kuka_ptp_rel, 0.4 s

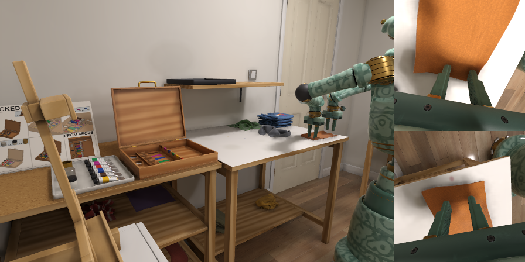R joints 86 29 -105 96 102 -85 4, 464 -120 42, 0 0 -100, -100 -2 0, 30. L joints 77 22 -96 91 98 -93 11, 454 75 22, -1 0 -100, -100 -2 1, 31. Torso joints 333. Base. Camera -474 1419 397, 85 -47 -23, -49 -87 0

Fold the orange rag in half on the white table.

L: PTP_REL {A1 -0.51, A2 0.62, A3 -0.59, A4 2.07, A5 -1.04, A6 0.25, A7 1.61}
